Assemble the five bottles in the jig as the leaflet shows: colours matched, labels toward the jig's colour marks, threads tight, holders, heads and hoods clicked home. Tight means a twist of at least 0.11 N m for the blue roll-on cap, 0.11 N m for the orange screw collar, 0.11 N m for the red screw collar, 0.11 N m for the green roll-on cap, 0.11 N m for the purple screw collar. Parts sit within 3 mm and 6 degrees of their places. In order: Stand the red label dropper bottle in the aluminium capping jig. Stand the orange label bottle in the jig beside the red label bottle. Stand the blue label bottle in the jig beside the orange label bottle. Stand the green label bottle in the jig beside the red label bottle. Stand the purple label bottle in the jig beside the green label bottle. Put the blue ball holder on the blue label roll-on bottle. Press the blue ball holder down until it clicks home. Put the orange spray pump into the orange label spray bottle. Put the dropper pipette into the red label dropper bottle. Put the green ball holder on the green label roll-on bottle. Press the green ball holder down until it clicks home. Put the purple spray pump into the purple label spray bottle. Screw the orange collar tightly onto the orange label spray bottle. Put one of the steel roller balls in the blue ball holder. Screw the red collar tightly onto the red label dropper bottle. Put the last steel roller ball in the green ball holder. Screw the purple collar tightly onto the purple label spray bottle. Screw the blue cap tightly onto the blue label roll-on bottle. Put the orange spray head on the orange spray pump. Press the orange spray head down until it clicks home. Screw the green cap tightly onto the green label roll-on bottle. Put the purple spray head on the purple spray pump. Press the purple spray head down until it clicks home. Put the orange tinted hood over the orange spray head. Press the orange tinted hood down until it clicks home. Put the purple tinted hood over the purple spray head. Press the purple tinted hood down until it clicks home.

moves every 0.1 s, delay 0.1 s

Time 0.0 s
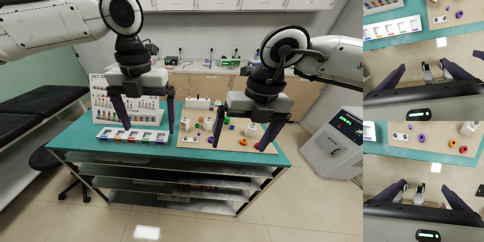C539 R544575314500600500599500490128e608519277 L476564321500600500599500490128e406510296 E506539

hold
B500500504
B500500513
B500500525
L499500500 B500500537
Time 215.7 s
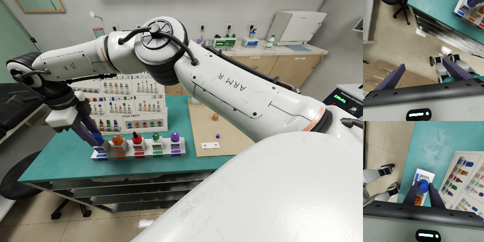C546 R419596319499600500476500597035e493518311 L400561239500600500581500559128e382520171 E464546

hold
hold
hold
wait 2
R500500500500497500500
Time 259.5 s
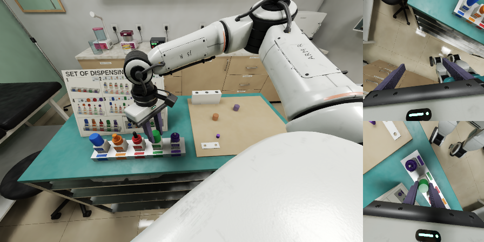C546 R475597323500600500427500432035e547512337 L400561239500600500581500559128e382520171 E464546

R500500500500554500500
R500500500500554500500
R500500500500553500500
R500500500500553500500
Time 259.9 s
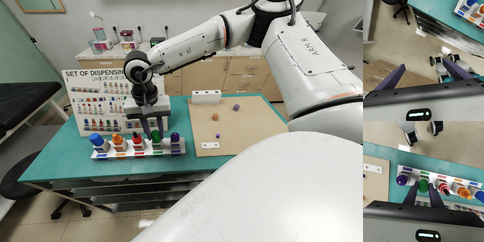C546 R475597323500600500401500517035e546508336 L400561239500600500581500559128e382520171 E464546

R500500500500554500500e496489495
R500500500500550500500
R500500500500543500500
R500500500500530499500
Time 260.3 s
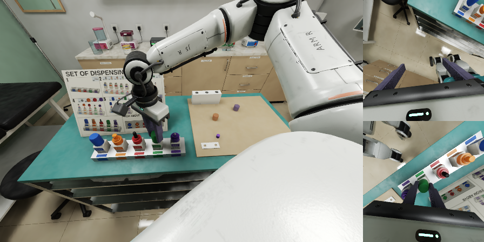C546 R475597323500600500438500578036e545504334 L400561239500600500581500559128e382520171 E464546

R500500500500514499500
hold
R500500501500502500500
hold
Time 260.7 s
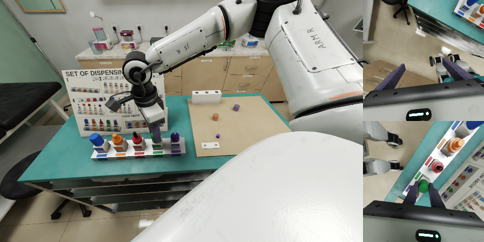C546 R475597323500600500446500584035e545503334 L400561239500600500581500559128e382520171 E464546

hold
R500500500500502500513
hold
hold
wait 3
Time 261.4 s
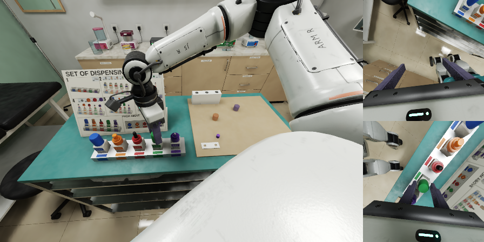C546 R475597323500600500448500585048e545503334 L400561239500600500581500559128e382520171 E464546

hold
hold
R501492500
R502482501500499500500
R507473502500495500500
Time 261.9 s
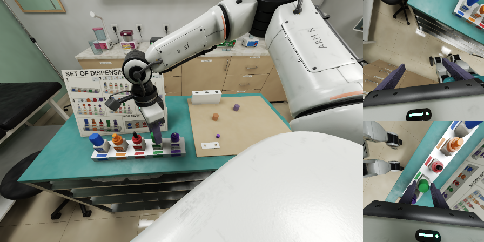C546 R475594323500600500448500585048e546502333 L400561239500600500581500559128e382520171 E464546

R513469503500491500482
R521479505500486500500
R527492506500483500500
R529500507500482500500
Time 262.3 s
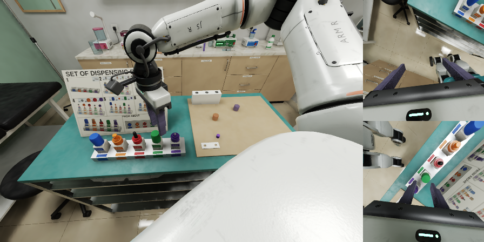C546 R484584325500600500432500573030e557501333 L400561239500600500581500559128e382520171 E464546

R528502507500481500500
R528503507500481499500
R529504507500481499500e528508497
R528507507500482500500
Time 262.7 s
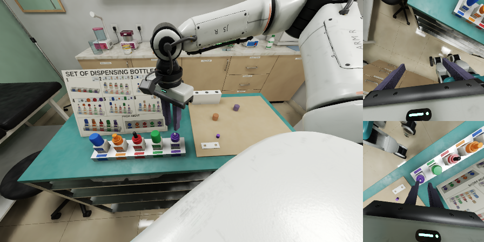C546 R495585328500600500415500553030e571505332 L400561239500600500581500559128e382520171 E464546

R528509506500482500500
R529511506500481499500
R529512507500481499500
R528513507500481500500
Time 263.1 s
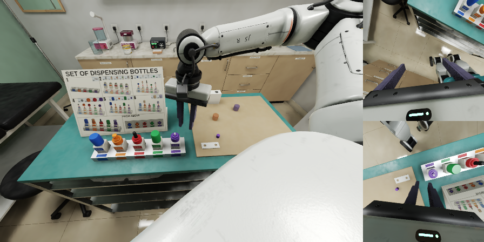C546 R509590332500600500403500524030e584513330 L400561239500600500581500559128e382520171 E464546

R528513506500481500500
R528513507500482500500e526525491
R529514507501482499500
R529515507501481499500
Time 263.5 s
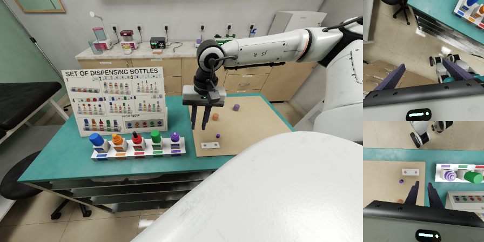C546 R522596335500600500400500495030e597523326 L400561239500600500581500559128e382520171 E464546

R528516506500481500500
R528517506500481500500
R528516507500481499500
R528516507500482499500
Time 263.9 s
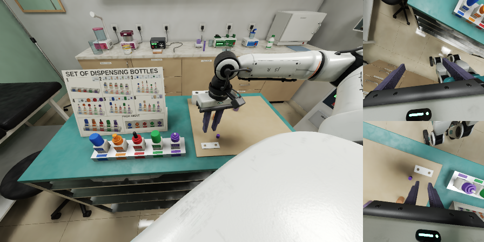C546 R534603338500600500406500467030e607532318 L400561239500600500581500559128e382520171 E464546

R526515507500483500500
R520511505500487500500
R513507503500492500500
R506504501500496499500
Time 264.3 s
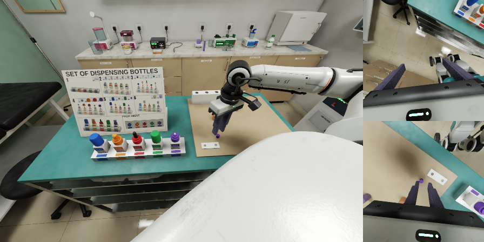C546 R543608340499600500414499450030e613538312 L399561239500600500581500559128e382520171 E464546

hold
hold
hold
hold
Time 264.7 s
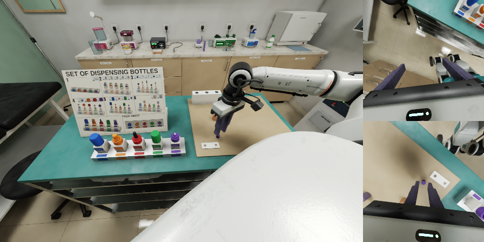C546 R544609340500600500415500448030e613538312 L400561239500600500581500559128e382520171 E464546

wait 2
R500504500501500501500
R499509500
R499514500
R500517501
